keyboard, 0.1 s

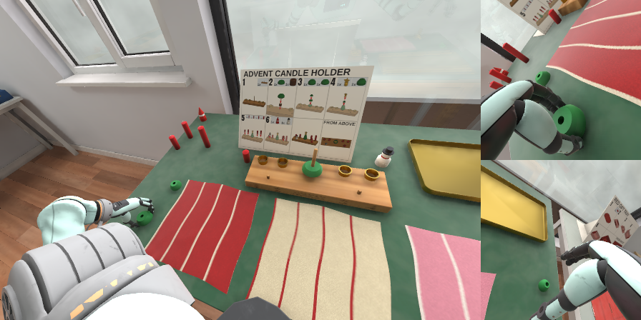R 628 350 21, 0 100 0, 83 0 56, 81, tips 13 -10 103, 18 89 104, 3 90 105. L -403 497 267, 0 100 0, -57 0 -82, 44, tips 13 -9 104, 17 -66 105, 3 -66 105. Base. Head 42 36. Camera 511, -12 72 69, 99 16 0

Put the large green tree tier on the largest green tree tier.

L> r5 x15
